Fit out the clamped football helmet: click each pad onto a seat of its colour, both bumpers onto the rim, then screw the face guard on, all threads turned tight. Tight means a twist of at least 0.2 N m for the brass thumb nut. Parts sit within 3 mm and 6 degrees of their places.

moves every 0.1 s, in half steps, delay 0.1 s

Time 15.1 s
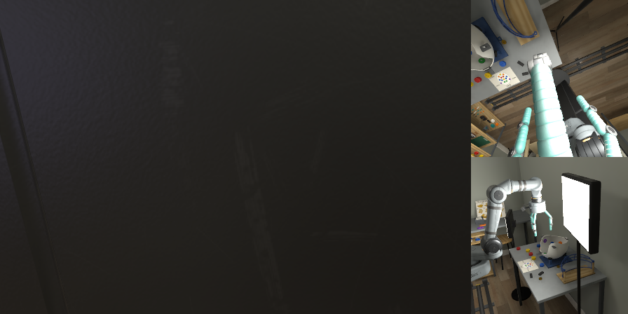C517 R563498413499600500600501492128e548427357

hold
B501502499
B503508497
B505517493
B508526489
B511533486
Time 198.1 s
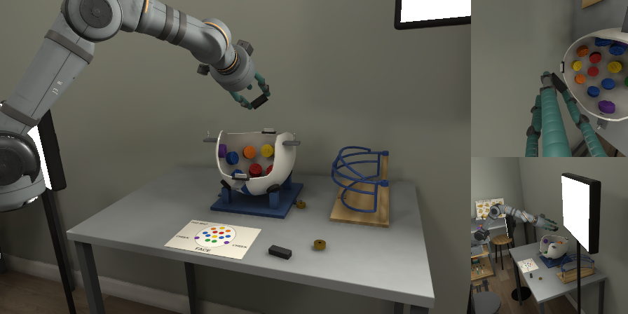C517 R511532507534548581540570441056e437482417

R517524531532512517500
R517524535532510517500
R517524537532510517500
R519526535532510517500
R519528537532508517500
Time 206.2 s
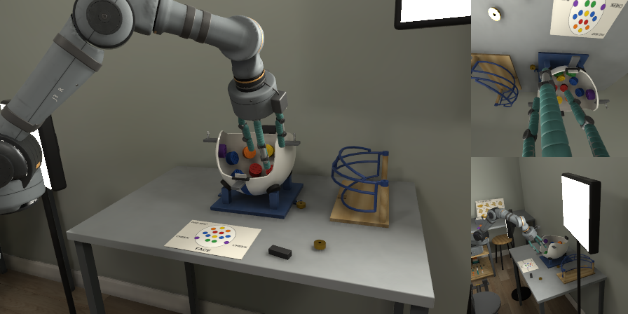C517 R513561455514588545410530470072e446485405

R504542436475518518500
R503542440475518516500
R503544440475520516500
R503548440473520516500
R501550441474520514500
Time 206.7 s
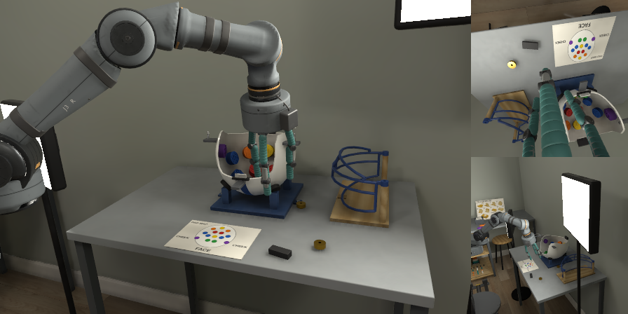C517 R514573438504598521402508483072e454493406

R501550443474520512500
R500552445474520512500
R500556449474518512500
R500556460474518510500
R499550469477516507500
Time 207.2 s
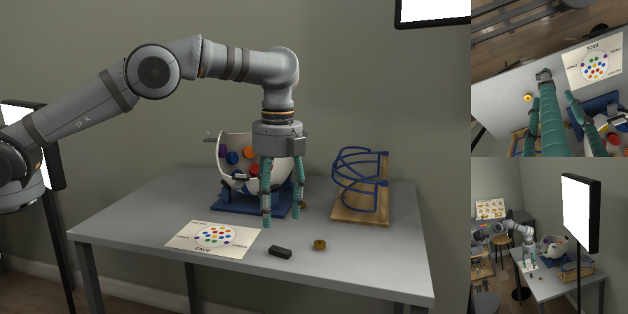C517 R514587423493600497400493502072e462507408

R497540479483510503500
R498528490490508502500
R499514496494504501500
hold
hold
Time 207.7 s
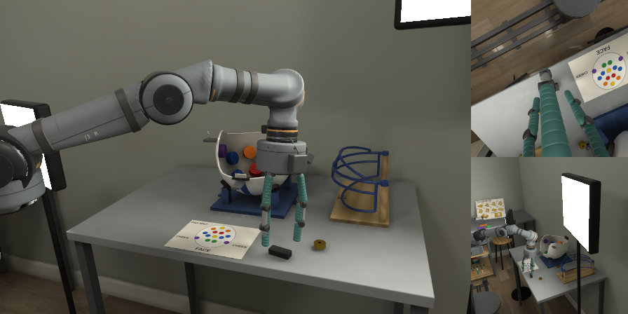C517 R514595419489598486401490511072e466518411

R500500500
R500504500
R498516498
R497528493
R497534493
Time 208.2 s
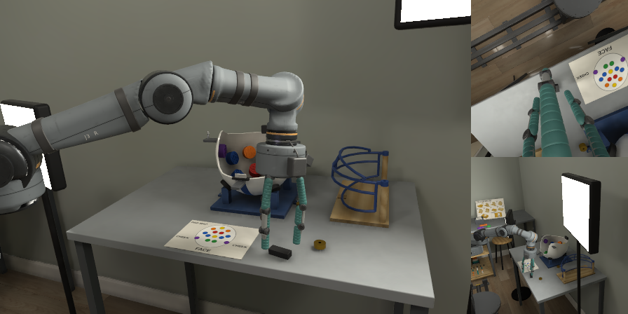C517 R513597419489598486401490511072e466518411

R497532495
R499526496
R498516498
R500510500
R500504500500500500479
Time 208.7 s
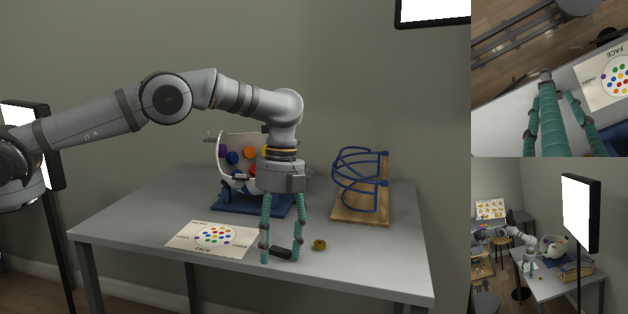C517 R512605417489598486401490511072e466518411

R500502500
R500502500
hold
hold
hold
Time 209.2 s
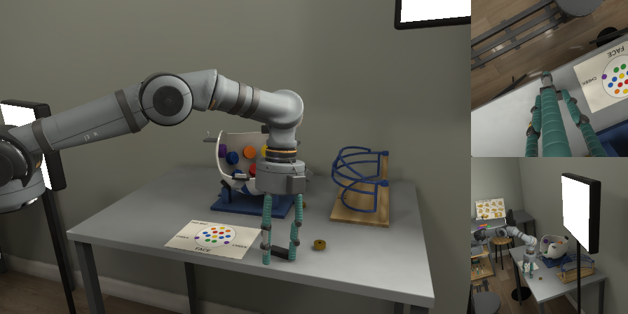C517 R512605417489598486401490511057e466519411

R502488500500500498494
R502476502502504498500
R499474504507514497500
R500482502511522494500
R497484506513526492500
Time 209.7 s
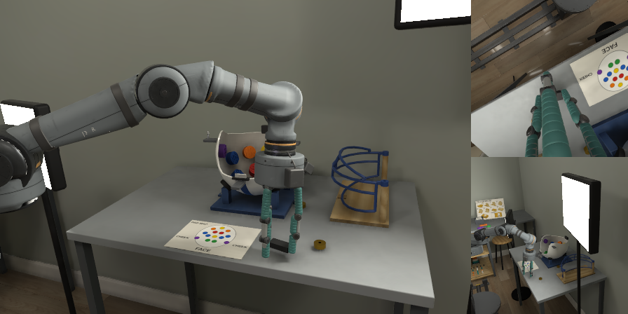C517 R513601418490599489402492515056e465515410

R497480508516528490500e483446479
R496478512517530493500e481450477
R495480509517532495500e481456479
R494482513519530495500
R494482515519530495500
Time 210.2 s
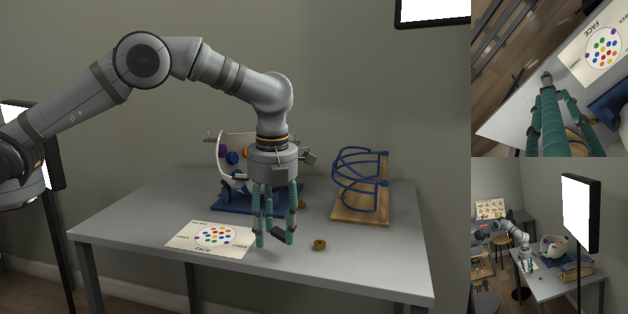C517 R512596421498600507410495544056e460502405

R494482513519530497500
R494482513518530499500
R494484515518530499500
R494484515520528499500
R491484517520528501500
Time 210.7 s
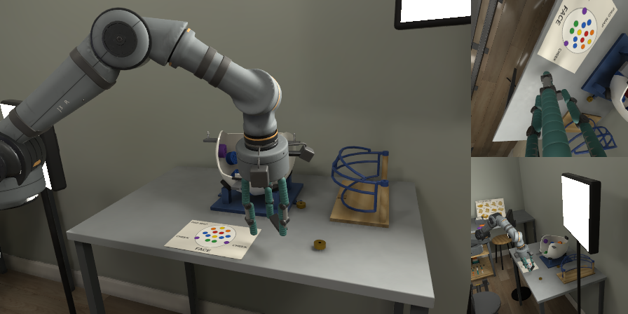C517 R510591425505597525426487566056e454493401

R492484515520528503500
R493484517522528503500
R493484517522528503500
R491486517521528505500
R491486517523526506500
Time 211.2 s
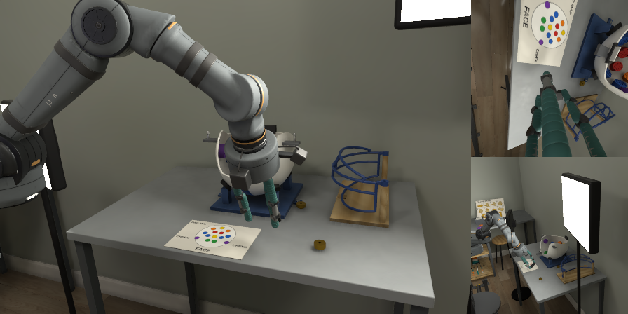C517 R508587429513590541447471580056e449488398

R491486519523526508500
R493486517523526508500
R493486517523524510500
R491486519523524510500
R493486519525524510500
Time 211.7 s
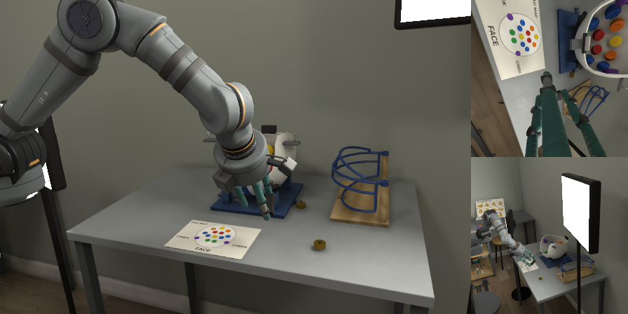C517 R506583434519581556470450582056e447486395

R493486519525524510500
R491486519524522512500
R491486521524520514500
R493486521526520514500
R493486519526520514500
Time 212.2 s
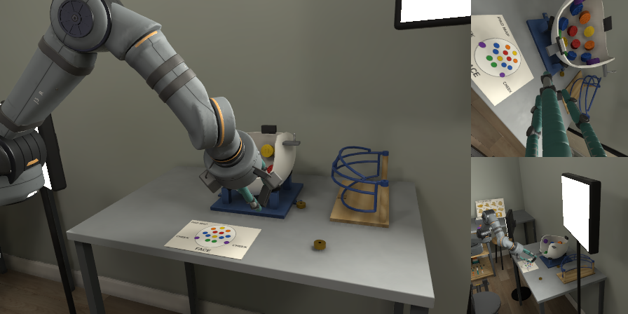C517 R504579440524568569494430571056e445486394

R493486519526520514500
R493486521526518514500
R493486521528518516500
R493486521528516516500
R493486521528514516500
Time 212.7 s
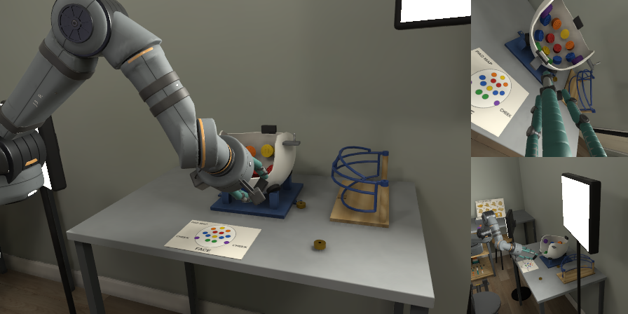C517 R502575445530553580517415550056e446488392

R493488521528514518500
R493488521528514518500
R493486521528512518500
R492486523528512518500
R492488523528510518500
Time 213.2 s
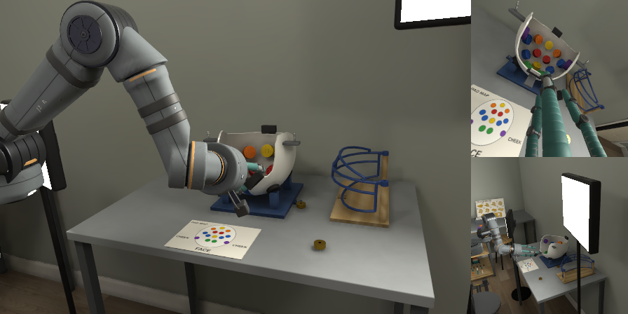C517 R501571451534536587537410523056e448492391

R492488523529508519500
R492490523529508519500
R493490521529508519500
R492490523529506521500
R492490523529504521500
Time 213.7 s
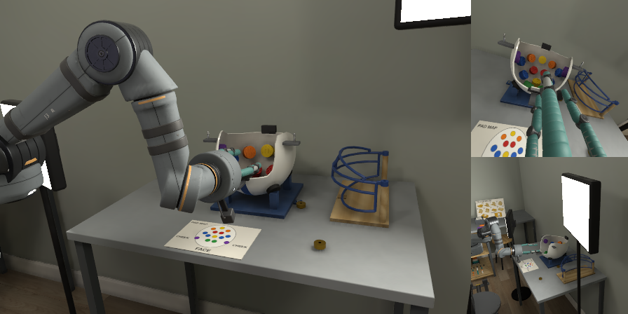C517 R499568457537517591554416494056e453498392

R492492523529504519500
R493494521529504521500
R493496521529502521500
R493500521529500519500
R495502519529500519500
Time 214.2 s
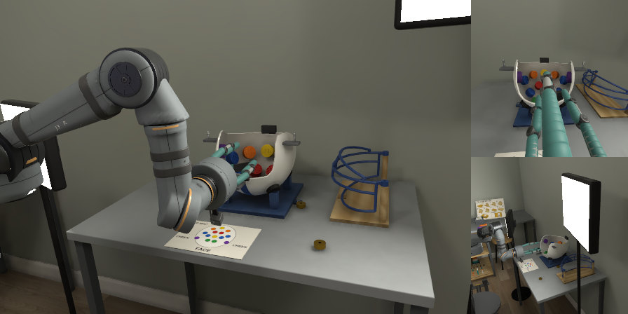C517 R497566464538498592568433471056e458508396

R496504514526500518500
R496506510522498514500
R497506508519498511500
R499506504513498508500
hold
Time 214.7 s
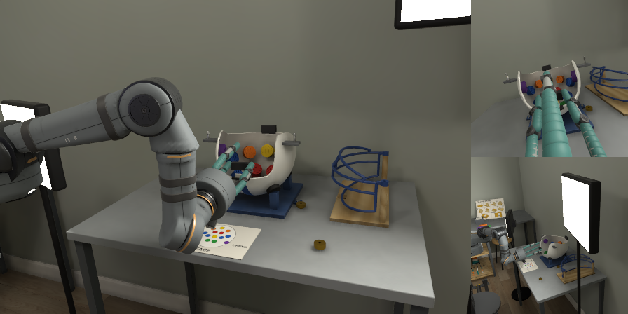C517 R496568467538483591576451459056e462520400

hold
hold
hold
R498508502500502500500
R498516502
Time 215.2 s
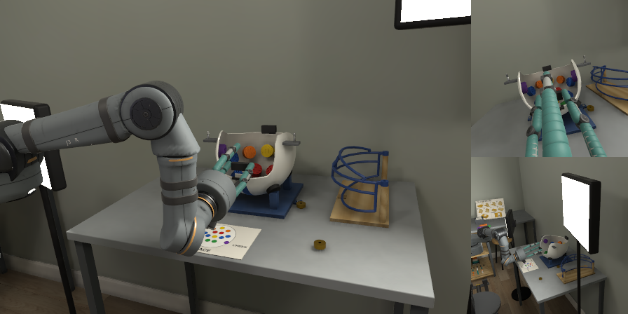C517 R496568467538482591577451458056e462522400

R500514502
R500510500
R500510500
R500508500
R500508500
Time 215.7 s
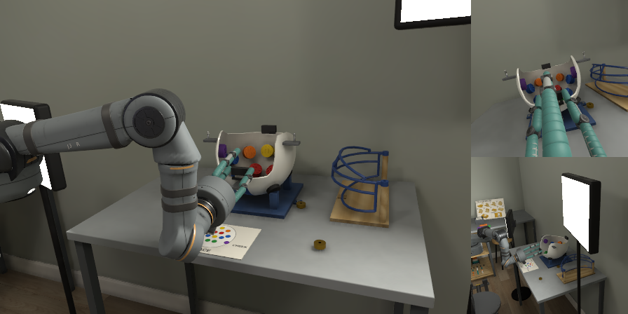C517 R496571467539482590576451457056e463525400

R500508500
R500508500
R500506500
hold
hold
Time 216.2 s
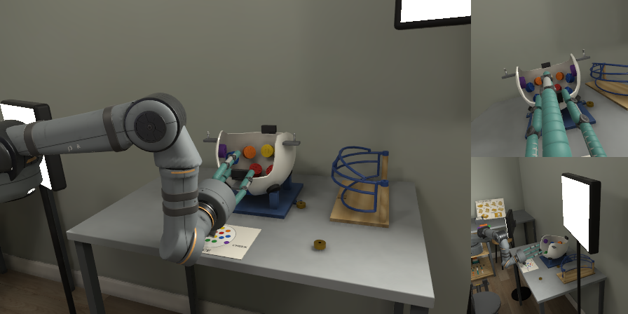C517 R496573467539482590576451457056e463527400

R500508502498500502490
R498512502495500503500
R498516502493500505500
R496520501491498505500
R496520501
R496520501495498505504
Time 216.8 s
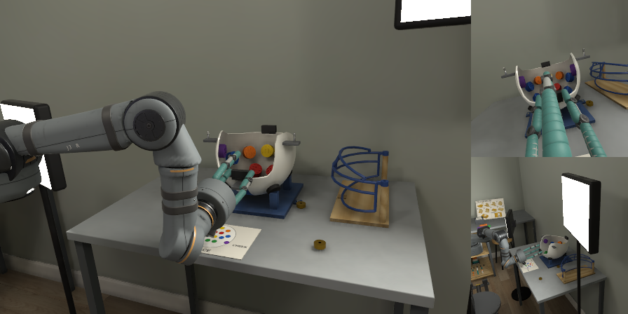C517 R496573467539483591576451458056e463527400

R498512502497500504500
R498506502498500502500
R498504502
hold
R498504500500500500500
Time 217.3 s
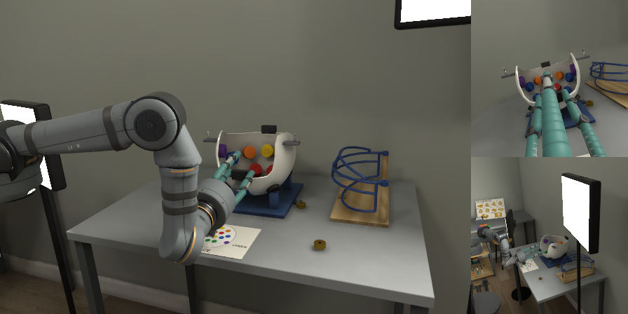C517 R496573467539483590577451458056e463527400

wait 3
R500502502
R500500500500500500500
hold
hold
R500500500500500500511
